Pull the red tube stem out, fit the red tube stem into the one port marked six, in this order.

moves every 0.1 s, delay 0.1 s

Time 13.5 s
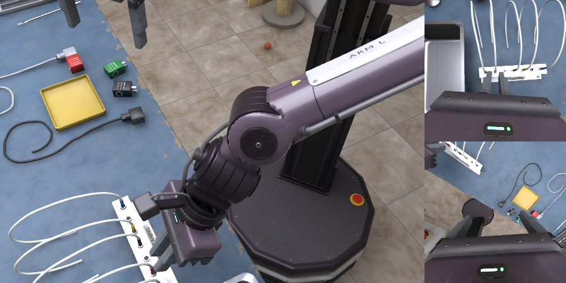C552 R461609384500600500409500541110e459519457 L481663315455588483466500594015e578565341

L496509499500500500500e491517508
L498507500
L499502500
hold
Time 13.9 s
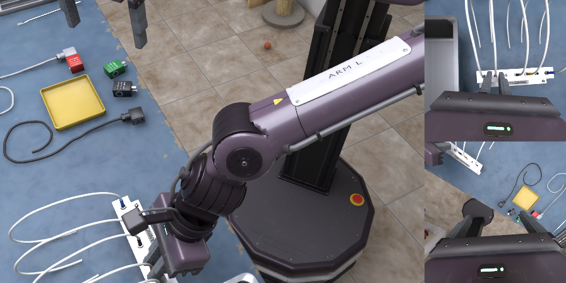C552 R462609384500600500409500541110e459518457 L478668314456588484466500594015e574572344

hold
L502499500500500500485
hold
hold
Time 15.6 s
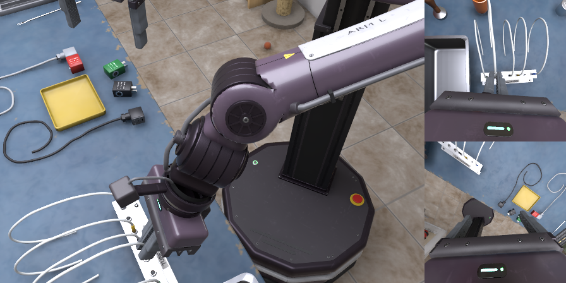C552 R461609384500600500409500541110e459519457 L478648314456588484466500594005e577561341

L487470529
L481486540
L479502543
L480513539
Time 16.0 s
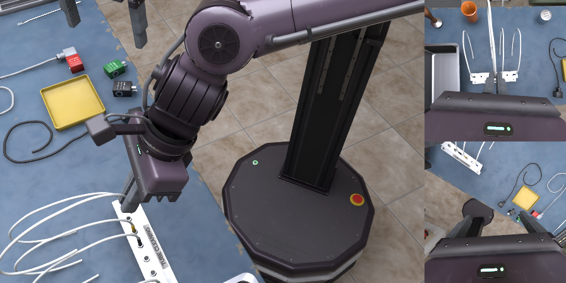C552 R462609384500600500409500541110e459519457 L471638328456588484466500594005e574553345

L487523527
L495528513e488518509
L500525504e492515506
L502516502
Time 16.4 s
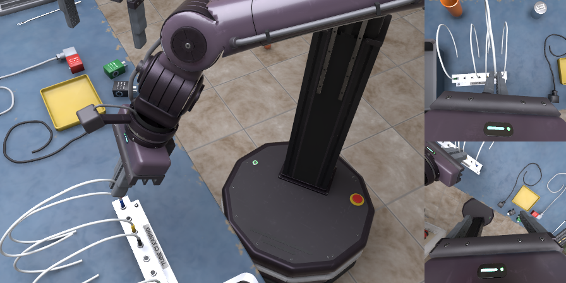C552 R461609384500600500409500541110e459519457 L465648337456588484466500594005e567560350

L502507501
hold
hold
hold
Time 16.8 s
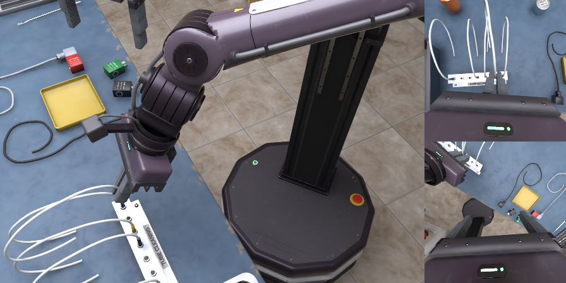C552 R461609384500600500409500541110e459518457 L465652338456588484466500594005e566562351

L502510500
L502520500
L501523500
L501520501e497522504
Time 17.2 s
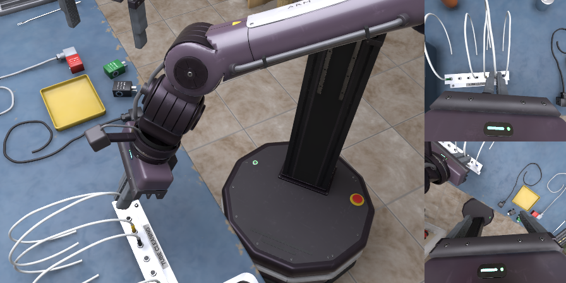C552 R461609384500600500409500541110e459518457 L465658337456588484466500594005e566565351

L502516501e499520503
L502510500e499515503
L502504501e498507503
hold
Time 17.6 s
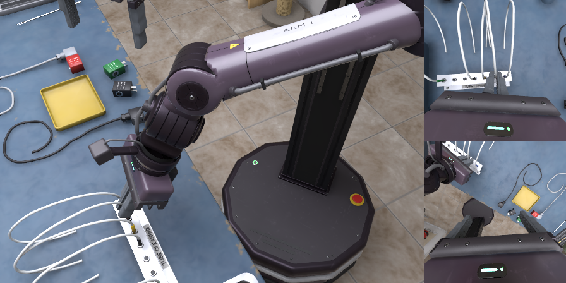C552 R461609384500600500409500541110e459519457 L465664337456588484466500594005e565573352

hold
hold
L502500500
L502502500e499509502
L502503501
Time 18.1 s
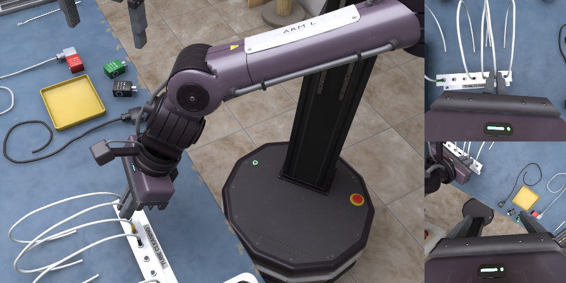C552 R461609384500600500409500541110e459519457 L465665337456588484466500594005e565573352

L502503501
L502504501
L502505501
L502506501
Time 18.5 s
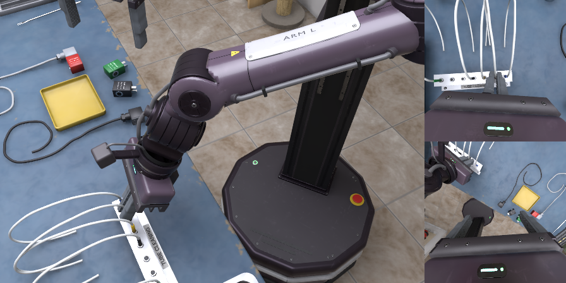C552 R461609384500600500409500541110e459519457 L465666338456588484466500594005e566575352

L502506501
L502507501
L502508501
hold
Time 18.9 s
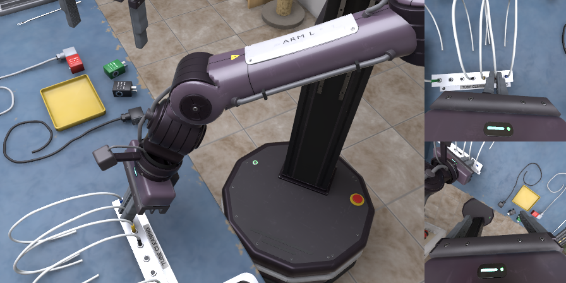C552 R462609384500600500409500541110e459519457 L465668338455588484466500594005e565577352

L503504501
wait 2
L502501501
L502499500
L502498500
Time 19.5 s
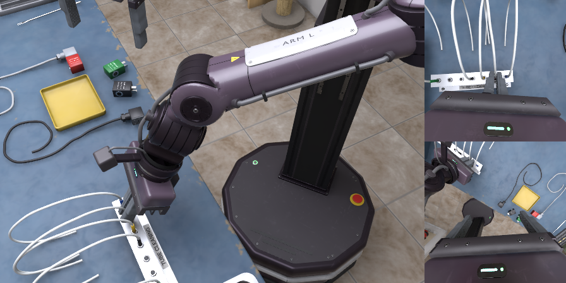C552 R461609384500600500409500541110e459519457 L465668338455588484466500594005e565577353

hold
hold
hold
L502499501
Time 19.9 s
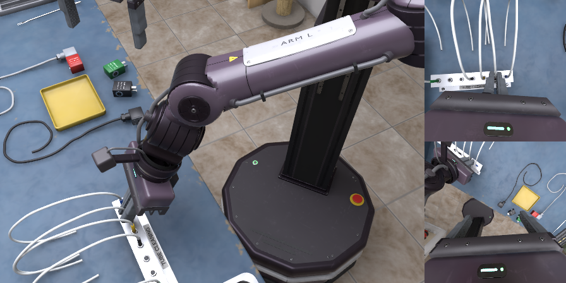C552 R461609384500600500409500541110e459519457 L465668337456588484466500594005e565577353

L502499501500500500510
hold
hold
hold
L502498501
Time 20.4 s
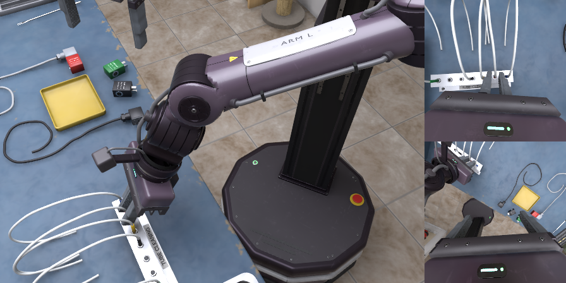C552 R461609384500600500409500541110e459519457 L465668338456588484466500594015e565577353

L505493501
L508487502500500501506
L511481504
L514475506500500500540
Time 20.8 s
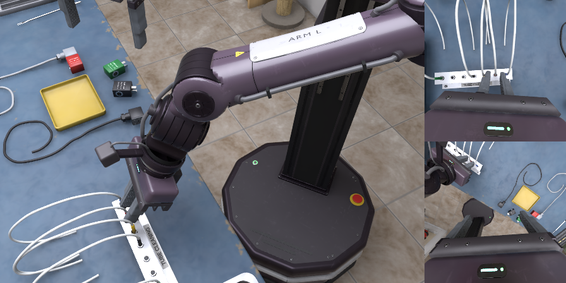C552 R461609384500600500409500541110e459519457 L467665338455588484466500594021e567575350

L518468507500500499540
L520463507500500500540
L519465507500500500540
L516470506500500500540e512482492
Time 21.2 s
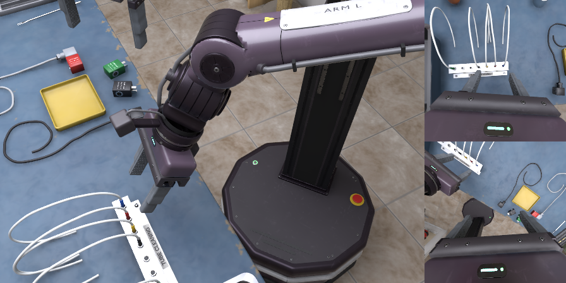C552 R461609384500600500409500541110e459519457 L474651341455588484466500594071e575567343

L511478505500500500532e507486496
L508485504e504491498
L505493502
hold
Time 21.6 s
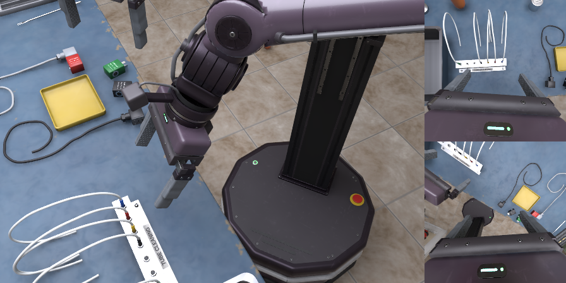C552 R461609384500600500409500541110e459519457 L478642342455588484466500594110e580560340

hold
hold
hold
hold
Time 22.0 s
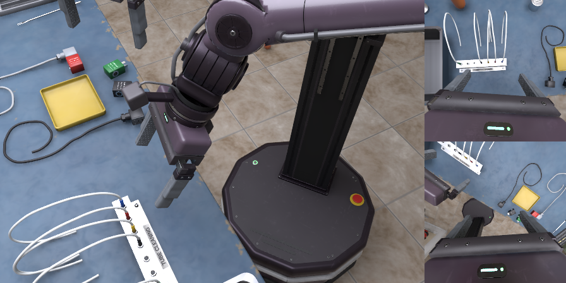C552 R461609384500600500409500541110e459519457 L478642342456588484466500594110e580560340

hold
hold
hold
hold
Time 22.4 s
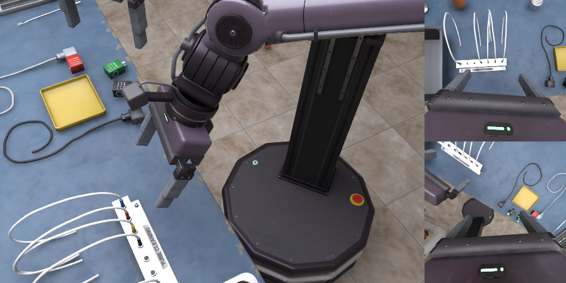C552 R461609384500600500409500541110e459519457 L478642342456588484466500594110e580560340

done
